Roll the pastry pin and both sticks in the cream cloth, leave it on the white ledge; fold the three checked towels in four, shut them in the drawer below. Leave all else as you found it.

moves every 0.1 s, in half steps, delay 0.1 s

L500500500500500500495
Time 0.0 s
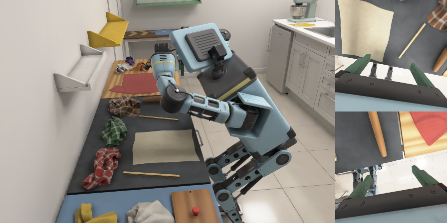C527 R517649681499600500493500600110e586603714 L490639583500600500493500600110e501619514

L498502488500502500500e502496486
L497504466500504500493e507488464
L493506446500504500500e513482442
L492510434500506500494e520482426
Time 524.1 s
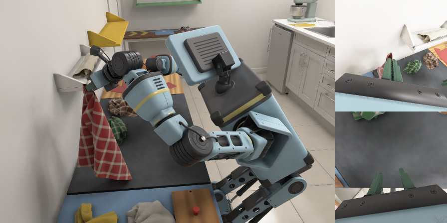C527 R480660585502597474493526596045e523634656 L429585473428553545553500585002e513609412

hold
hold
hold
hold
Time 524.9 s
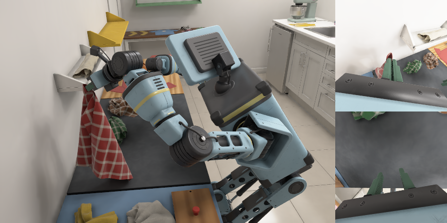C527 R480660585502597474493526596045e523634655 L429585473428553545553500585002e513609412

hold
L504512504498502498500
L510526510496506494500
L516538514496508492500
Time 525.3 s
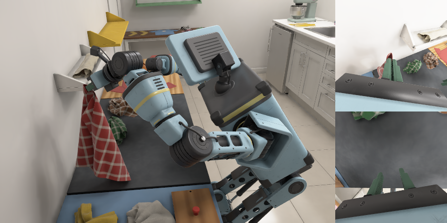C527 R480660585502597474493526596045e523634655 L430586473429554545554501584002e512610412

L518542516496508492500
L520544518496506492500
L521544521494506492500
L523544521494504492500
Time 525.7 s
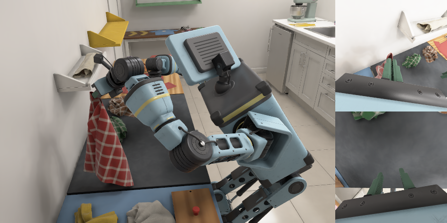C527 R480660585502597474493526596045e523634655 L434596477435560547558500581002e512614410

L523542521494502492500
L525542523494502492500
L527542525494504492500
L529544527494504492500
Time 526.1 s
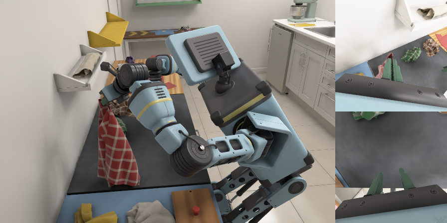C527 R480660585502597474493526596045e523634656 L440606482440566545560500580002e512617409

L531544529494502492500
L533544531494502492500
L533542531494504492500e500500500
L535544531494504492500
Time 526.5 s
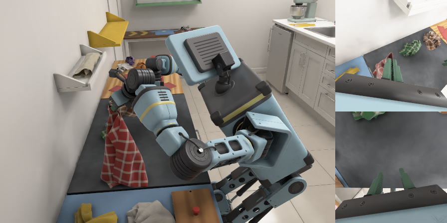C527 R480660585502597474493526596045e523634656 L446615488444571543561500579002e512618409

L537544533494502492500
L537546533494502492500
L535542533494504492500
L535542533494504492500
